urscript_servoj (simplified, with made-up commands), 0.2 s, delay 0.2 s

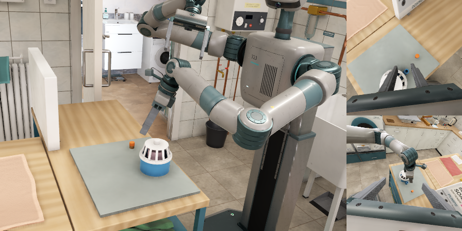R joints 96 50 -46 141 -81 88 37, 443 -131 408, 47 50 -73, 82 -56 15, 128. L joints 76 15 -72 103 -117 91 44, 629 -63 144, 31 -24 -92, -61 -79 0, 46. Torso joints 746. Camera 1203 948 703, -52 -76 -39, -84 53 9
right: servoj([1.6823, 0.8641, -0.7954, 2.4580, -1.4091, 1.5406, 0.6432])
right: rq_move(0)
left: servoj([1.3317, 0.2565, -1.2513, 1.7991, -2.0388, 1.5873, 0.7748])
left: rq_move(162)
set_torso([0.746])

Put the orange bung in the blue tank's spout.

right: servoj([1.6826, 0.8634, -0.7954, 2.4587, -1.4091, 1.5403, 0.6444])
left: servoj([1.2746, 0.1258, -1.3185, 1.5973, -2.0422, 1.4131, 0.4476])
